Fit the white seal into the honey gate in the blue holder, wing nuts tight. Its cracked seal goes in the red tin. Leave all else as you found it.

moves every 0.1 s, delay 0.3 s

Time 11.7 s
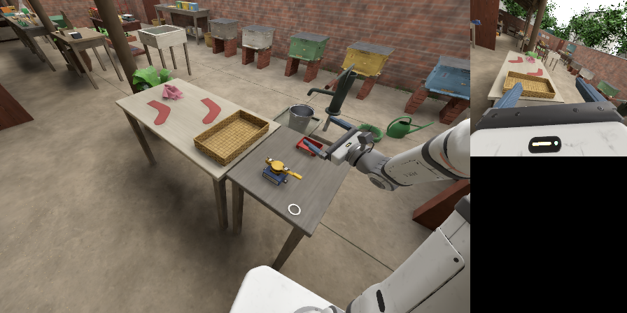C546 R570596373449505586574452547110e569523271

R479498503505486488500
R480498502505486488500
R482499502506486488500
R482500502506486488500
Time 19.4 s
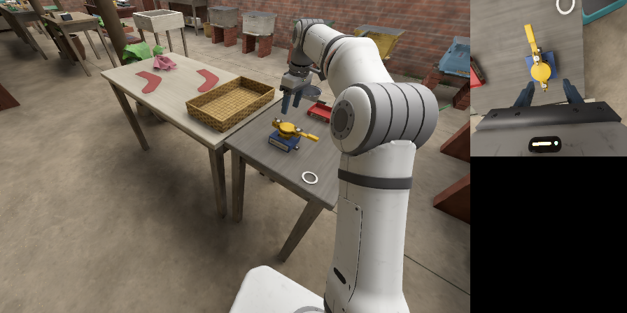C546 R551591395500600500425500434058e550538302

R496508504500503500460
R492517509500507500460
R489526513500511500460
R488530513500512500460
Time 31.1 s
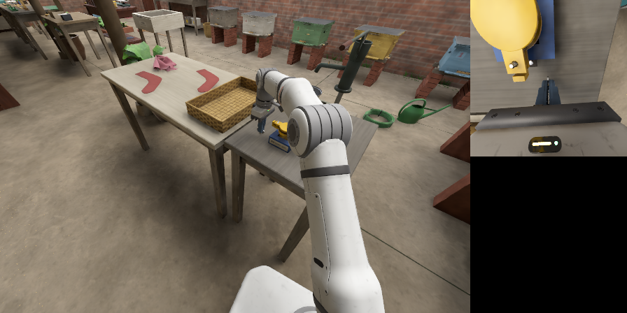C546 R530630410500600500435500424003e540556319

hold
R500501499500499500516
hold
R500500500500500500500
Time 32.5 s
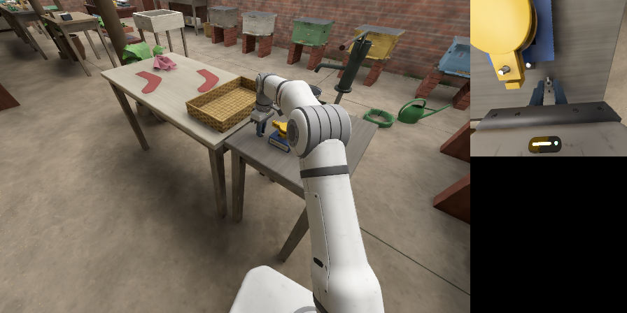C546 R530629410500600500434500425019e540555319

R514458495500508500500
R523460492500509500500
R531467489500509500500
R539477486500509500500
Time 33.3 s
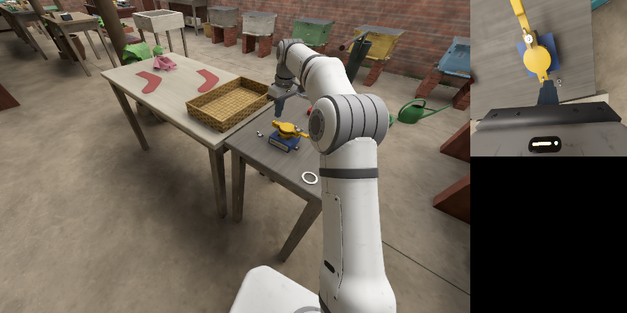C546 R546604404500600500420500440000e547546312

R529514490500506500500
R516514494
R505512498500501500500
R500509500
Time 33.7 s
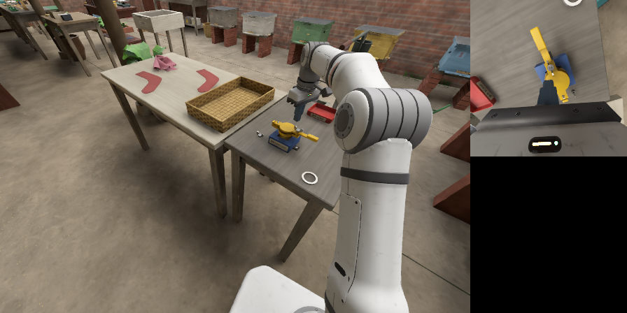C546 R563606398500600500413500450000e554541306

R499506500
R500502500
hold
hold
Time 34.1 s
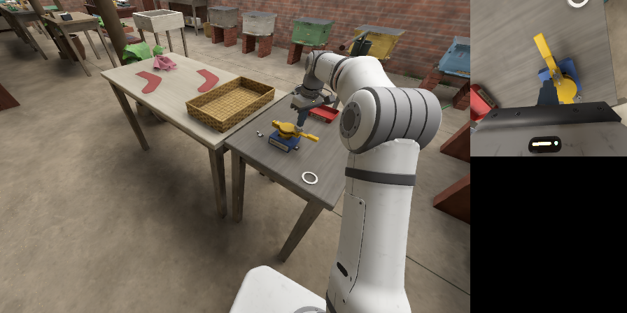C546 R566611397500600500412500452000e556541306

hold
R493500500
R487500499
R483499494
R484499487
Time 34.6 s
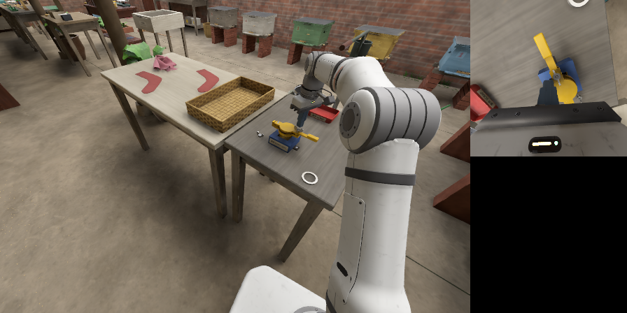C546 R565611398500600500412500452000e556541306

R485499480
R496499477
R510500479
R518500484
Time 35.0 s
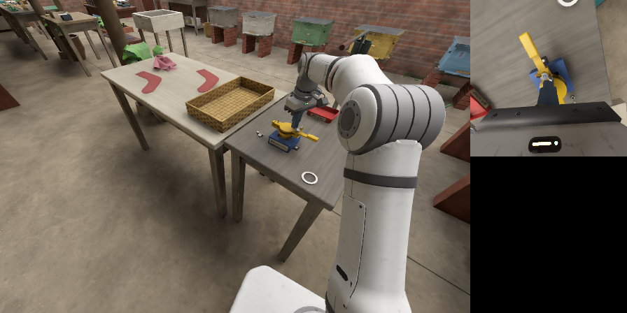C546 R559611393500600500413500451000e553537301

R522499494
R522500505
R518500514
R511500520
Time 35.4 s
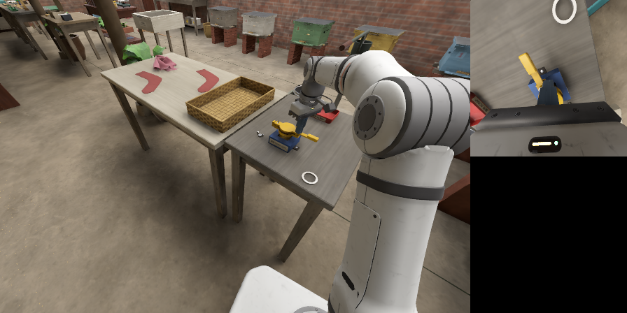C546 R564611387499600500413500451000e555533296

R499500522
R489500520500499500500
R481500514
R477500504
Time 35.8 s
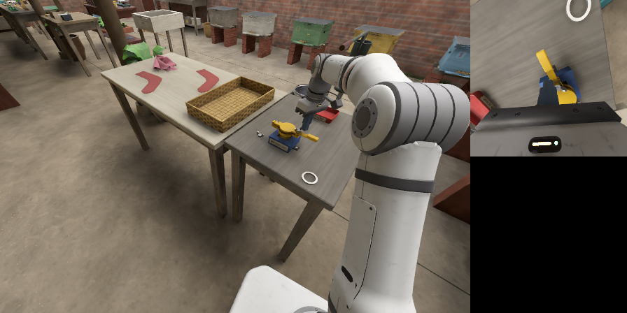C546 R569611394499600499413499452000e557538303

R478499492
R482499484
R492499478
R504499477
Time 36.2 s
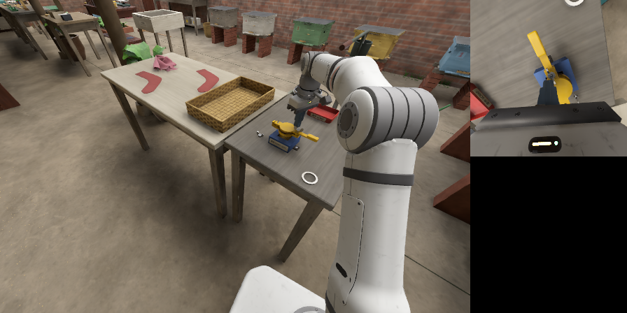C546 R560611396500600500413500451000e554539304

R514499481500500500500
R521499488
R523500500
R521500510
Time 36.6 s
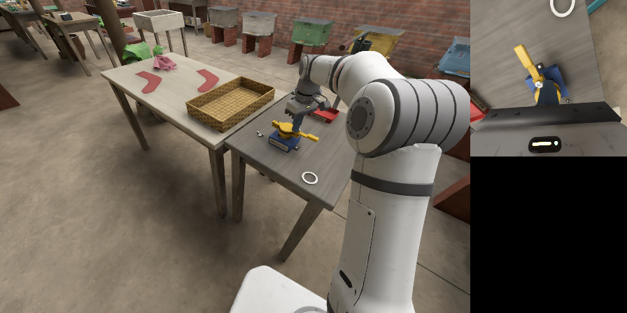C546 R561611388500600500413500451000e554533297

R514500518
R505500522
R494500521
R484499517
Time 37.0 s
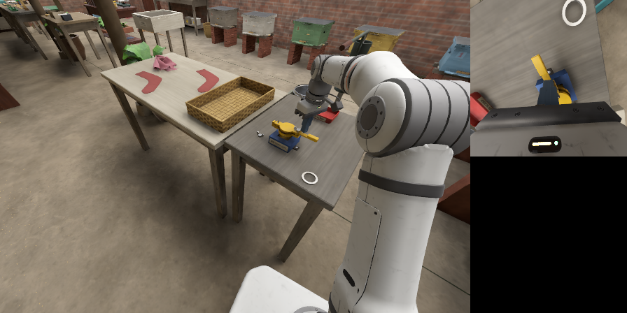C546 R569611390499600500413499451000e557536300

R478499509
R477500498500499500500
R481499487
R486499480
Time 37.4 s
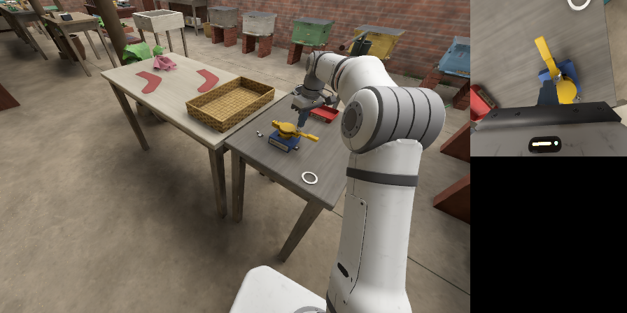C546 R565610397500600500413500451000e556540305

R498499477
R508499478
R517500484
R522499493
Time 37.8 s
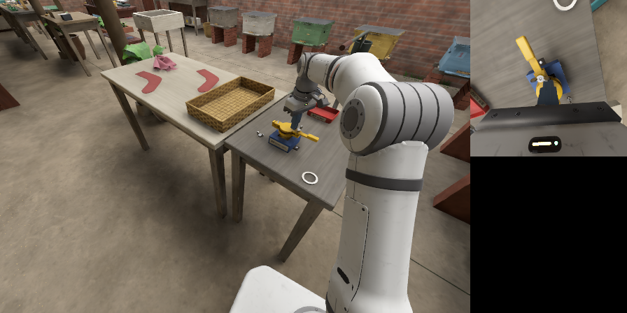C546 R558610392500600500414500450000e553537301

R522500505
R519500514
R510500521
R499500523
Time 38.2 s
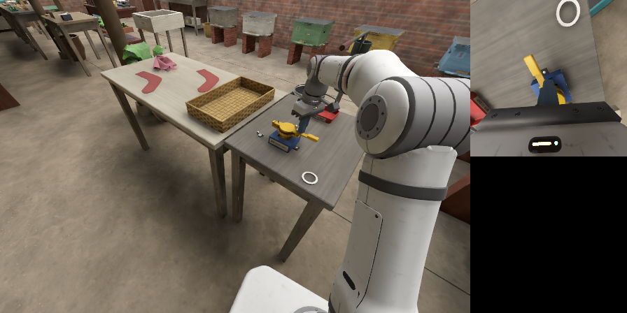C546 R566610388499600500413499450000e556534297

R488500519
R481500513
R477500503501499500500
R478499493
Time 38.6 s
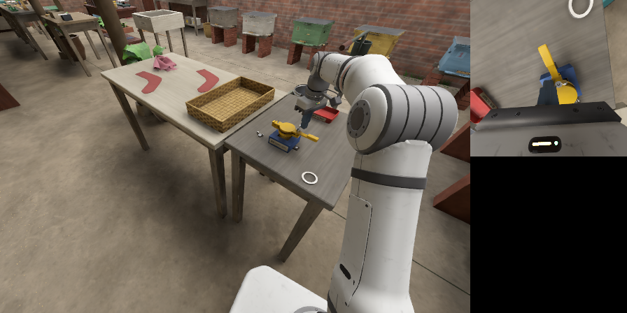C546 R567610396500600499413499450000e557540305

R483499484
R491499478
R504499477
R513499480
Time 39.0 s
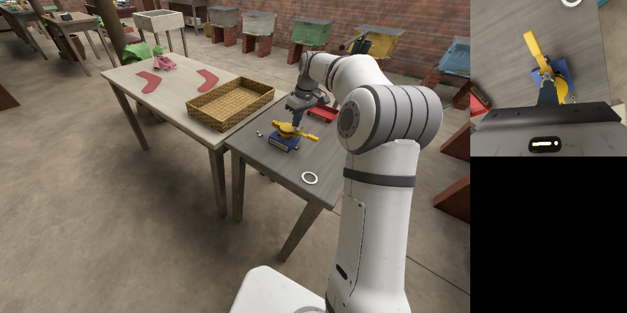C546 R559610394500600500414500449000e553538302

R520499489
R523500499
R521500510
R516500517
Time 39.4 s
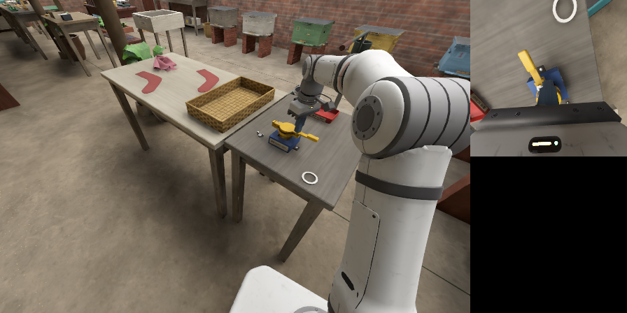C546 R563610387499600500414500449000e555533296

R504500522
R494500522
R487500517
R486499511
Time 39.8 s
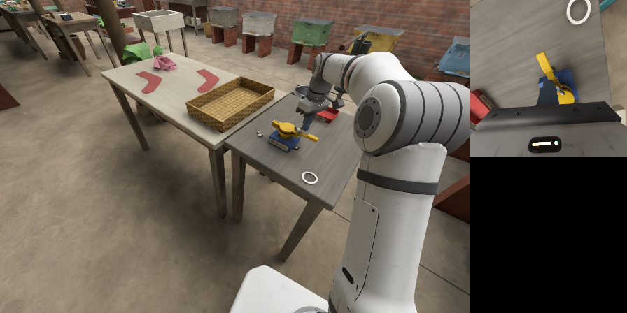C546 R569610393499600500414499449000e557537302

R492494504
R498489500500499500518
R501490495
R499494491500500500500
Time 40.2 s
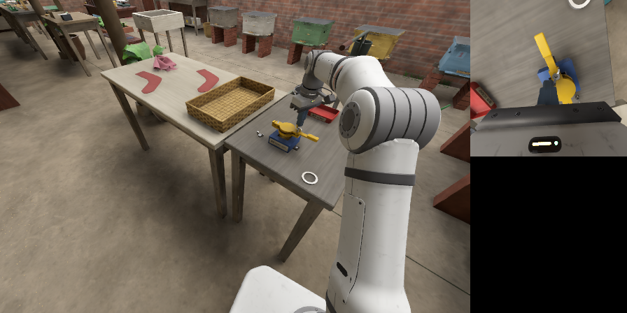C546 R565610398500600500414500449000e556541306

R498497487
R497500486
R498505491
R499509496
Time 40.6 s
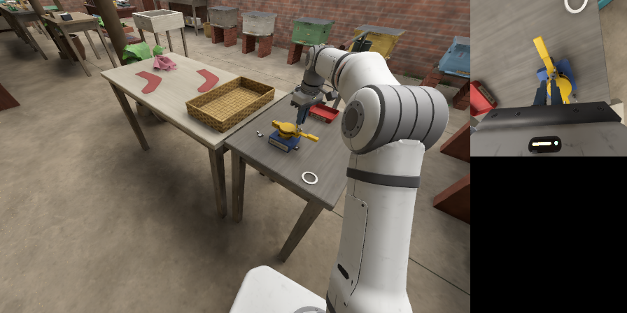C546 R564606394500600500414500449017e555538302

R500510499
R500506500
R500503500
hold
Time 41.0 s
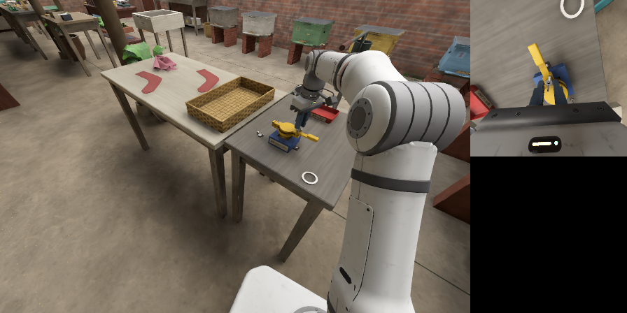C546 R564609392500600500414500449018e555536300

hold
R500500500500500500482
hold
hold
hold
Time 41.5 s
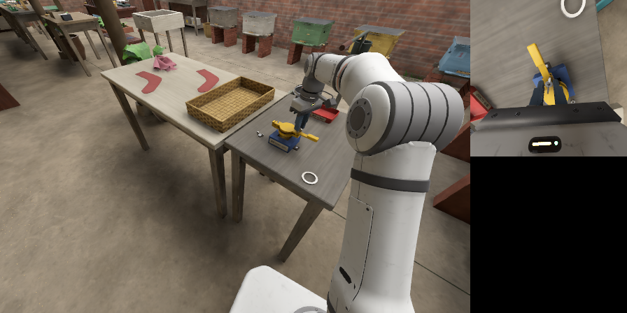C546 R564610392500600500414500449018e555537301

hold
hold
hold
hold
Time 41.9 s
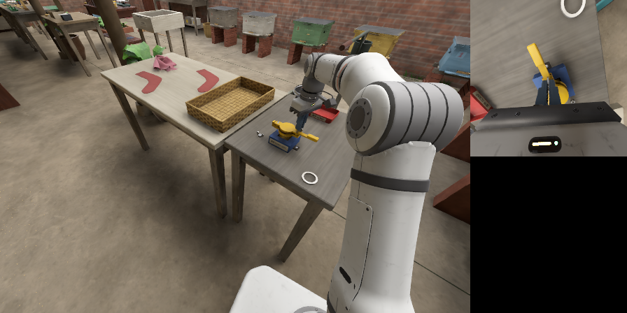C546 R564610392500600500414500449003e555537301

R500500500500477500500
R500500500500455500500
R500500500500446500500
R500499499500449500500
R500498499500467500500
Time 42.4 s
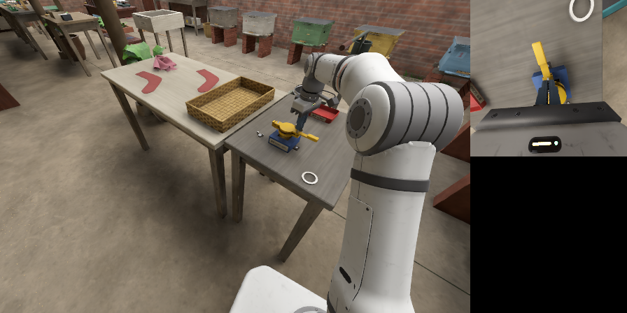C546 R564610392500600500428499431003e555537301

R500496499
R500497499500498500500
R500498499
hold
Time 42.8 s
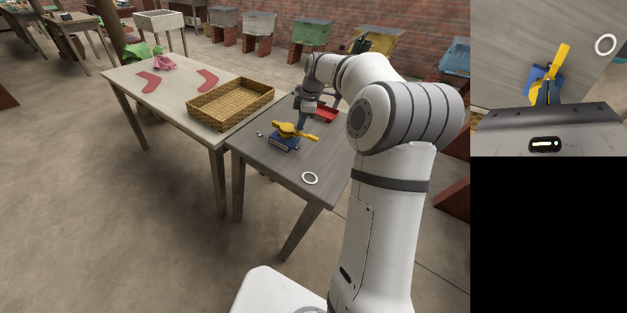C546 R564610392499600500479500402003e555536300

hold
R500494499
R500490498500501500500
R498490491500505500500
R495496483500509500500
R491508475500513500500
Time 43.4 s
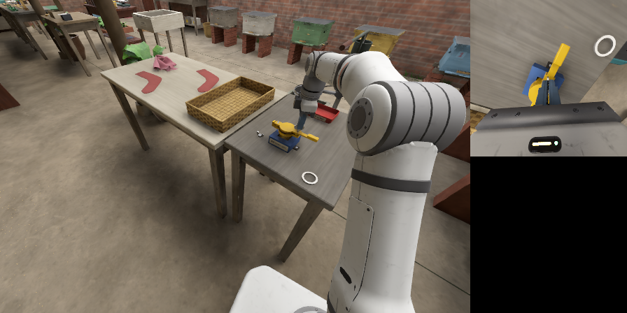C546 R564609392499600500479500402003e555536300

R490520471500515500500
R490527471500516500500
R491529471500516500500
R491531473500515500500
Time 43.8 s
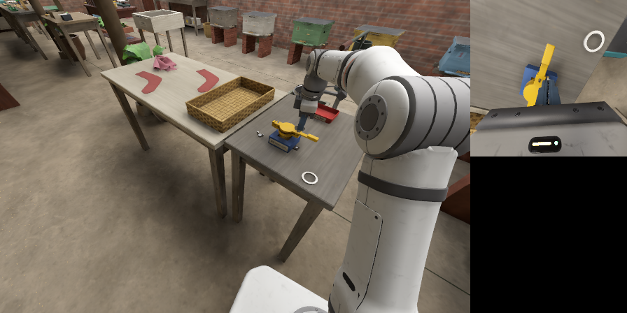C546 R562608385499600500467500405003e554532294

R492531476500515500500
R494527481499513500500
R496521487499510500500
R498515493500505500500
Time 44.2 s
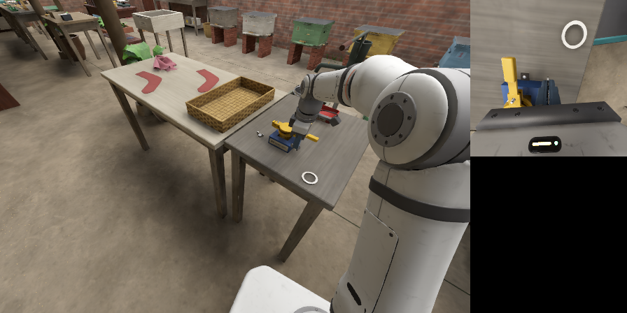C546 R558620373500600501446500416003e552527286

R499511498
R500507500
R500505500
hold
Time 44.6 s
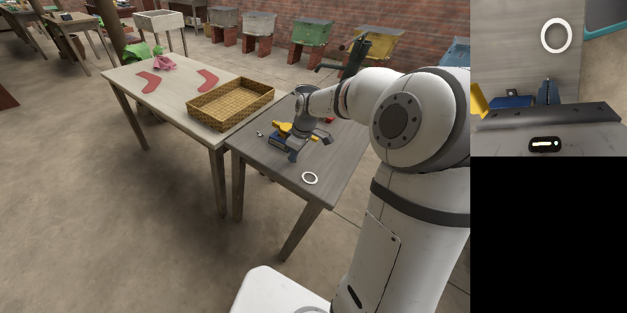C546 R556630367500600500434500425003e552527285

R500501500500500500516
R500500500
hold
R500499500
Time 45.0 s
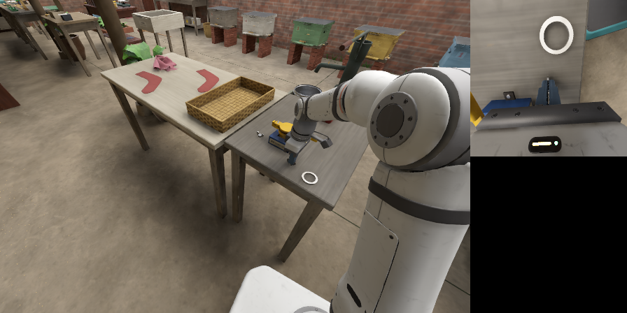C546 R556632367500600500434500425003e552527286

R500499500
hold
hold
hold
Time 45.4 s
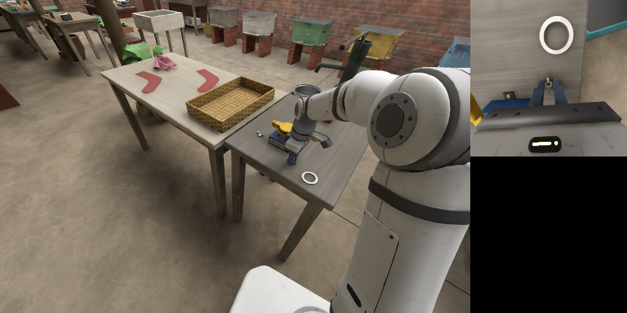C546 R556632367500600500434500425019e552527286

hold
R500492500
R500484500501500501518
R501476502504500504500
R503471505506500508500
R509468509509500511500
R514468514510500512500
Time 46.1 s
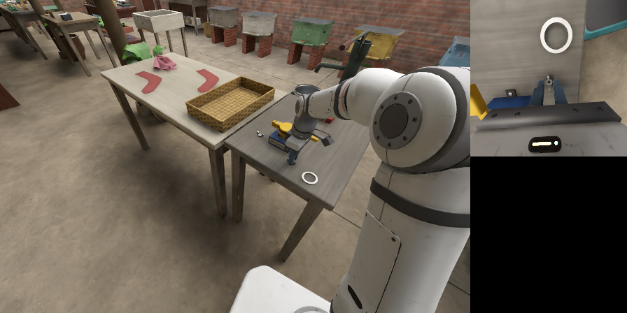C546 R556629367500600500434500425019e552526285

R520470517511500512500
R523474520511500512500
R525478520511500513500
R525483521510500512500
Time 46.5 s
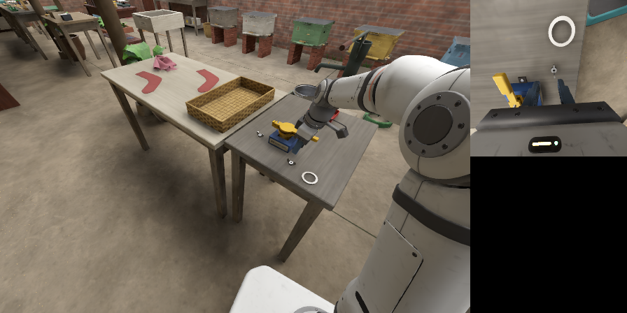C546 R560614372483597514434500425037e557523278

R522491518508500510500
R516498513506500507500
R508501507504500504500
hold
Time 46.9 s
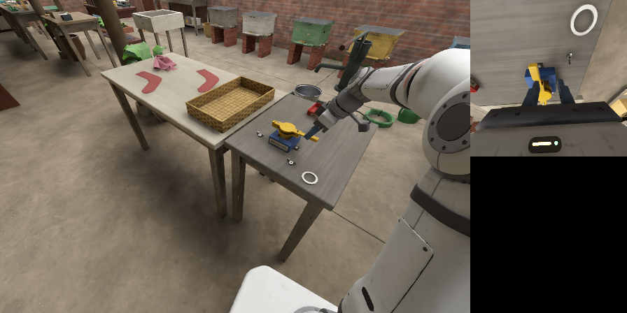C546 R570606380468591528434500425037e562524279

R500500500
hold
R500502500500500500494
R499510500
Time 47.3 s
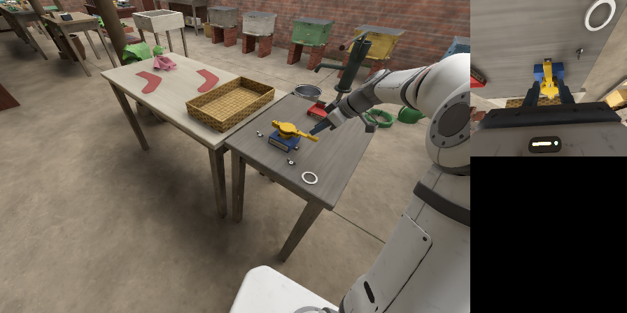C546 R574606383462586533434500425037e565526281

R499518500500501499500
R499518500
R499512500
R500507500
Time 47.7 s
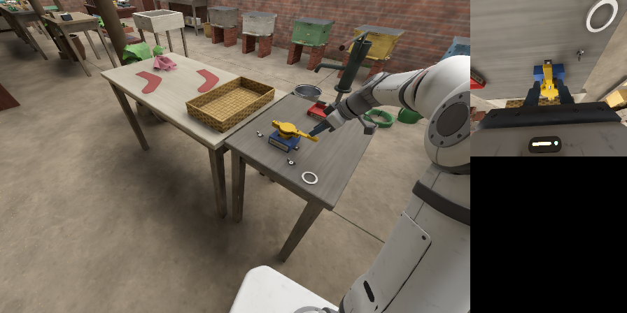C546 R574610383462586533434500425031e565526282

R500504500
R500502500
hold
R500500500500500500470
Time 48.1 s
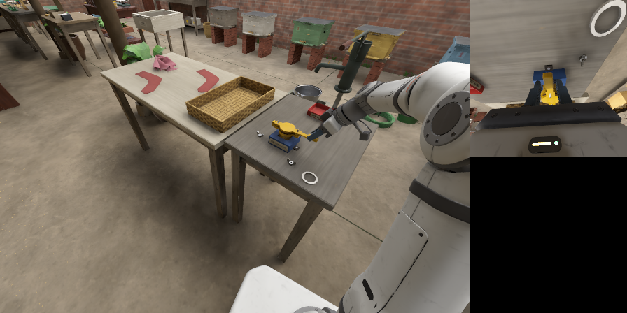C546 R574614383463587533434500425031e566527283

hold
hold
hold
hold
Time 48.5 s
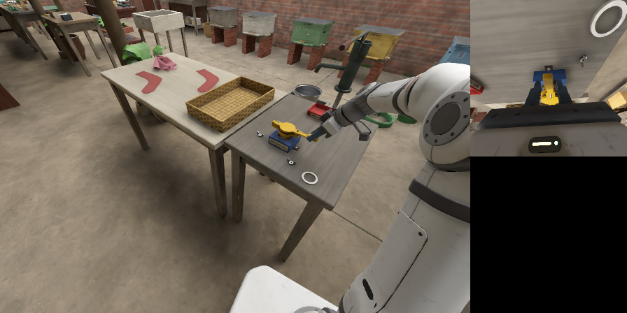C546 R574614383463587533434500425026e566527283

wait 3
R500497500
R500493500
R500487499
R500483500
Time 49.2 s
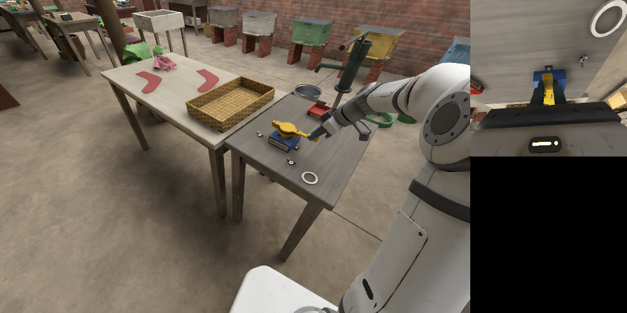C546 R574614383463587533434500425017e566527283

R502477507
R504476515
R507490530
R510509542
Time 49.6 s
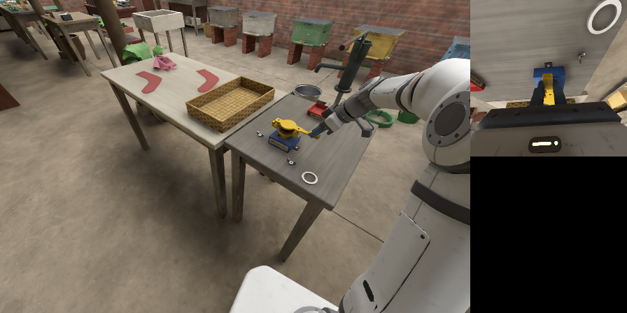C546 R574609383463587533434500425017e565526282

R511527545
R510535540
R508541533
R507544528
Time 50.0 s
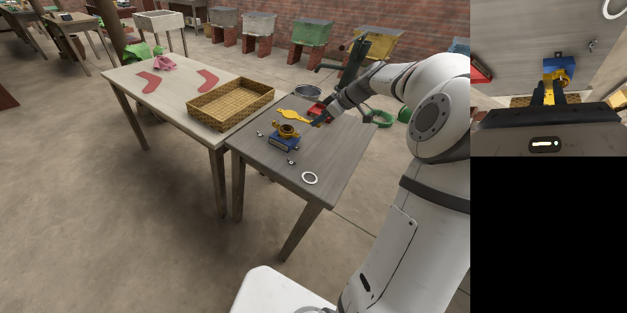C546 R577607398463587533434500425017e569535295

R505540518
R503532510
R501521503
R501513501
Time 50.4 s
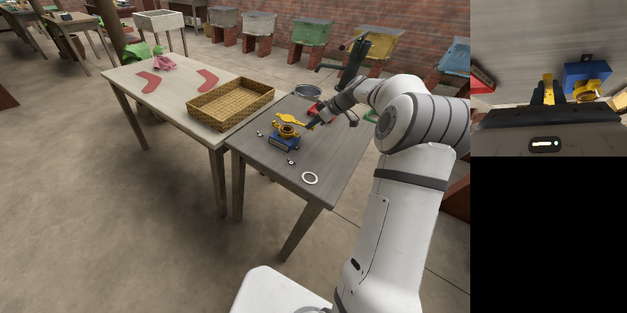C546 R581624411463587533434500425017e573547308

R500507499
R500504499
hold
R500501500500500500519
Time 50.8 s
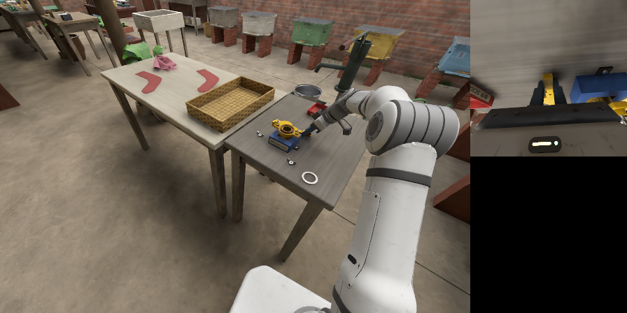C546 R581633413463587533434500425017e574550311

hold
hold
hold
hold
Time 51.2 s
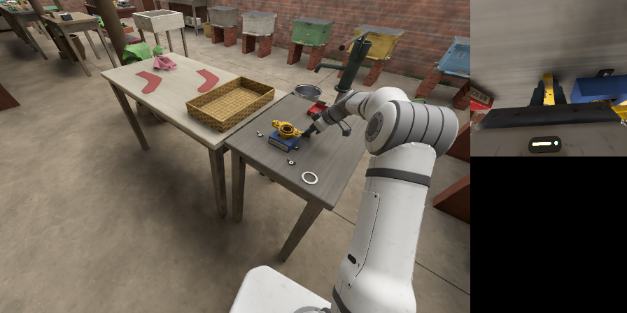C546 R581634413463587533434500425021e574550311

hold
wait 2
R500492500
R500484500500501500532
R499474500500503500500
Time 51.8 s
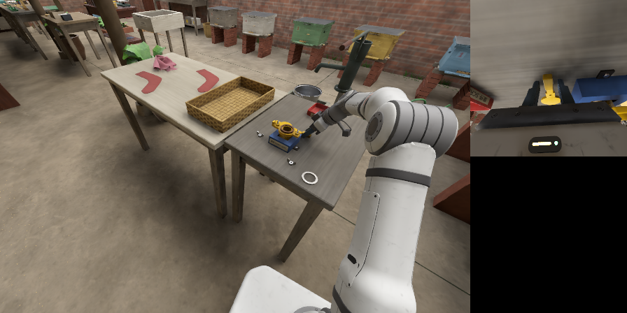C546 R581634413463587533434500425036e574550311

R496468499500506500500
R490462496500509500500
R482458492501511501500
R472463488501511501500
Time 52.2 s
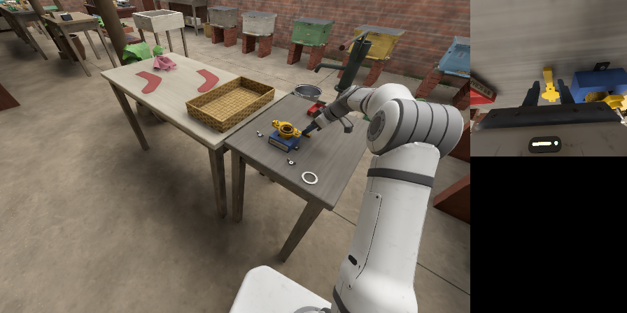C546 R581626413464587534431500427036e573546308

R465472485501512501500
R459486483500512500500
R458497482500511500500
R465509485500509501500
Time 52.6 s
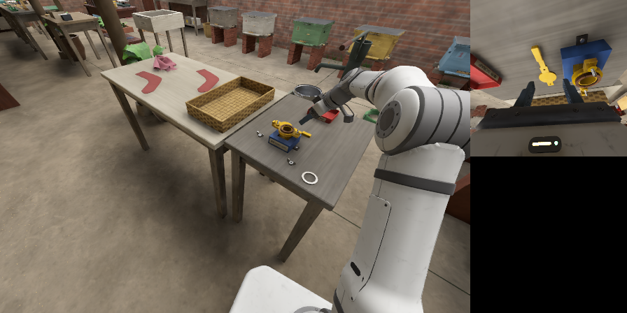C546 R572610409469586541421500439066e564535297

R476517489500507501500
R488517495500504501500
R496513499500502500500
R500509500
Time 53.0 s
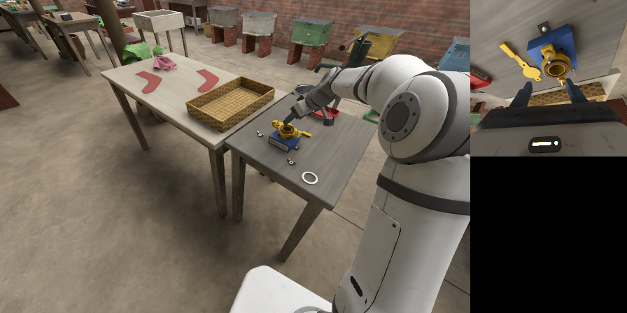C546 R556610402475586546412500452068e557529289

R500506500
hold
R501501500
R500500500500500500476
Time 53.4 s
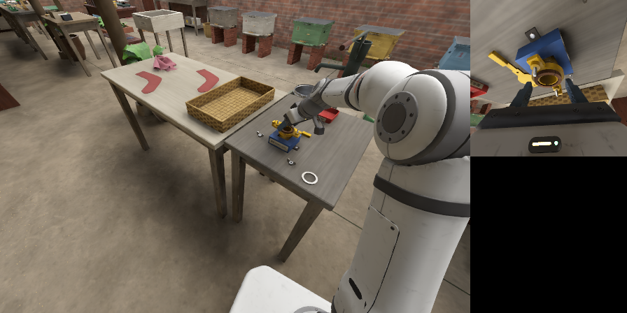C546 R554616401477586546411500455068e556529289

R500500500
hold
hold
hold
